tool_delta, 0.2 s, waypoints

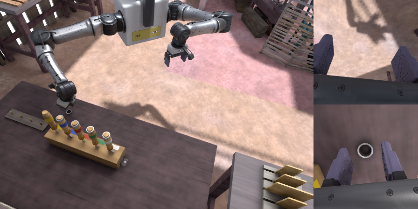R -459 920 684, -32 94 12, 33 -1 94, 48. L 145 707 863, 0 100 0, -89 0 -45, 94. Base. Camera 983, 5 79 61, 100 -6 0

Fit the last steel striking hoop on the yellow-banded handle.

R497500511500500500500 L500500500 B500500500
